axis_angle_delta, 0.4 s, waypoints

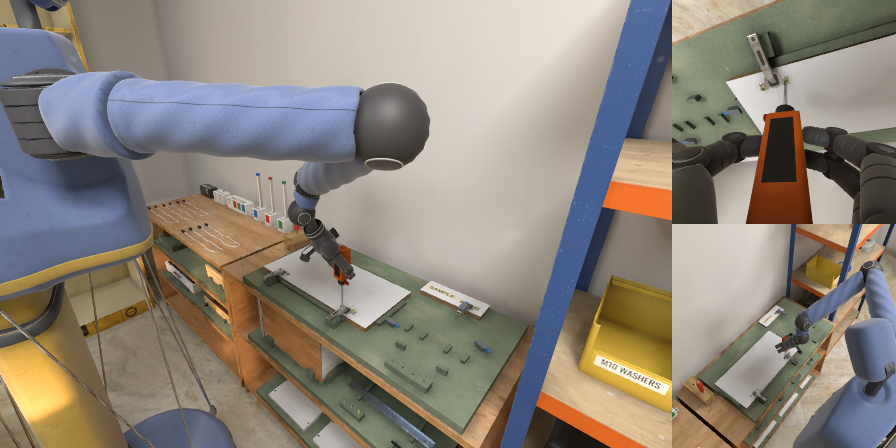R 666 -260 184, 52 -5 -86, 12 99 1, 36, tips 0 -29 158, 15 28 160, -15 30 160. Base. Camera 133 -1008 751, 51 76 -40, 83 -56 -1

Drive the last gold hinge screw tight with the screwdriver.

position: -0.1 0.0 1.4; rotation: 0.03 -0.07 1.00 5.4; gripper: 2.1; thumb: 0.0 2.4 -1.3; index: 0.0 -2.0 -1.0; middle: 0.0 -2.3 -1.0
base: 0.0 0.0 0.0
